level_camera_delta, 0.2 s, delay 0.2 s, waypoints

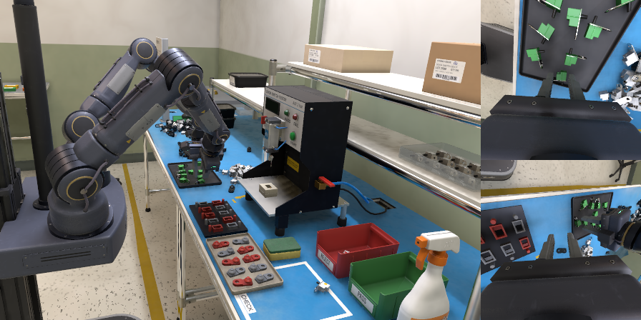R -103 500 1265, -20 82 54, -28 -57 77, 26. L -135 576 1429, 0 100 0, 84 0 54, 30. Base. Camera 622, 2 34 94, 100 -5 0

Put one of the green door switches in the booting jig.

R500500500 L499502501500500500500 B500500500
